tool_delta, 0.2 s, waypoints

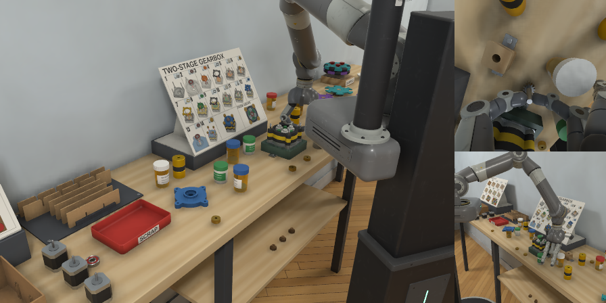R 288 613 1453, 0 100 0, 97 0 -25, 7, tips 0 -18 157, 30 119 161, 0 12 160, -30 116 164. Base. Camera 647, 1 44 90, 100 -1 0

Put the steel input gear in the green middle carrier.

R500500497500500500493t500506498i500492506m500491496r500494504 B500500500
